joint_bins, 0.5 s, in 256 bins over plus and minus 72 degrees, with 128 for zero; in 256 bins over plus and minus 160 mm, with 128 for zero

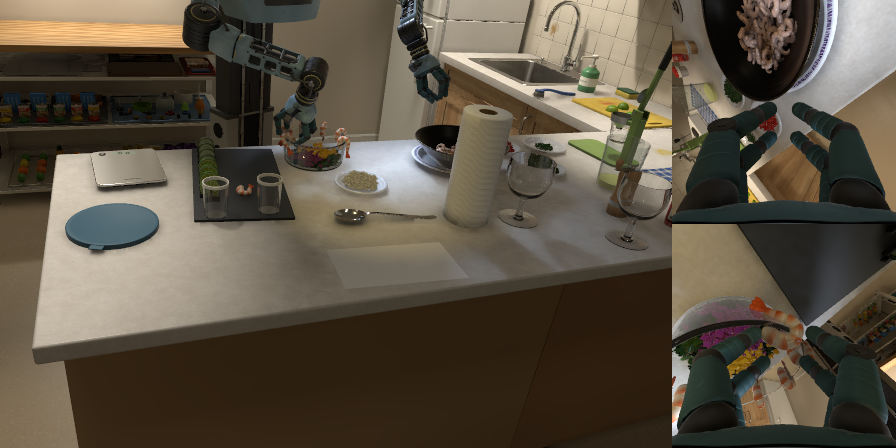R joints 54 44 -77 87 88 -92 -162, 384 -201 1002, -45 12 -88, -83 -40 38, 44, tips 19 -30 131, 19 30 132, -19 26 130, -19 -24 130. L joints 70 70 -96 118 35 -59 77, 511 308 1073, 57 12 -81, -80 -13 -58, 15, tips 19 16 131, 19 -15 131, -19 -16 131, -19 15 131. Torso joints 912. Base. Camera 1549 -1264 1570, -59 65 -47, 71 70 9

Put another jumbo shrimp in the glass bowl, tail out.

128 128 128 128 128 128 128 124 128 127 128 128 129 128 128 131 128 128 124 128 128 128 128 128 128 128 128 33 128 128 128 128 128 128 128 128 128 128 128 128 128 128 128 128
